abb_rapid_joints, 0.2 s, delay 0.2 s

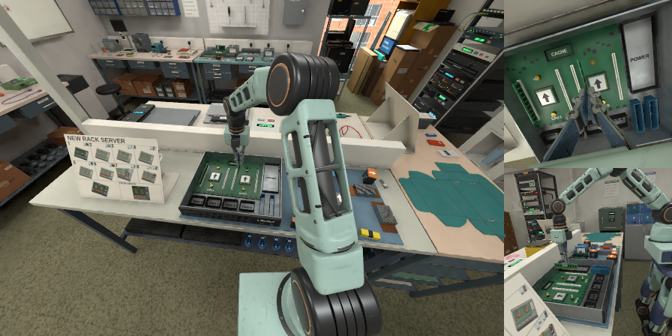R joints -9 41 16 84 -13 56 36, 565 182 135, 0 -1 -100, -15 -99 1, 2. Torso joints 441. Base. Head -1 47. Camera 0 134 697, 68 -1 -73, -2 -100 0
MoveAbsJ [-8.5,41.4,15.7,84.3,-12.8,56.3,36.1], vmax, fine, tool0;
g_MoveTo 2.1;
Set_torso [440.8];
Set_base [0.0,0.0,0.0];
Set_head [-1.0,47.0];

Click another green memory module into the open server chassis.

MoveAbsJ [-15.1,47.6,16.1,80.0,-14.6,54.6,43.1], vmax, fine, tool0;
g_MoveTo 0.0;
Set_base [-0.2,-0.1,0.0];
